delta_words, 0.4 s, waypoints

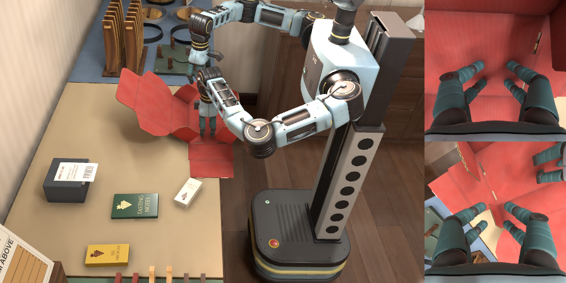R -7 856 1333, 0 100 0, -36 0 -93, 29, tips 18 -22 131, 19 23 131, -19 22 131, -19 -22 131. L 30 966 1175, 0 100 0, 7 0 -100, 35, tips 19 26 131, 19 -26 131, -19 -23 131, -19 24 131. Base. Camera 1803, 3 66 75, 100 -5 0

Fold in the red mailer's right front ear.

R right 60 down 10 tipaway 1 ccw 10 tipleft 9 open 1t500500500i500500500m500500500r500500500 L down 5 tipaway 0 close 4t500499501i500503500m500499500r500500500 B500500500
